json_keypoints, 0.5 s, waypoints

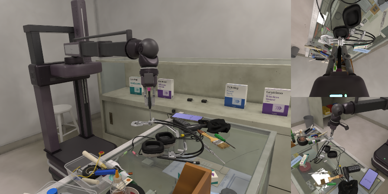R 1017 -307 188, 12 -15 -98, 82 57 1, 10. Camera 1438 -846 396, -61 75 -26, 78 63 -3
{"arm": {"points": [1003.1, -288.2, 306.2, 1004.8, -315.0, 188.3, 1029.2, -298.1, 188.6]}}

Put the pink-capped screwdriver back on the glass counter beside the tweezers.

{"arm": {"points": [1006.4, -286.0, 306.0, 1011.4, -301.7, 186.7, 1030.1, -307.8, 190.0]}}
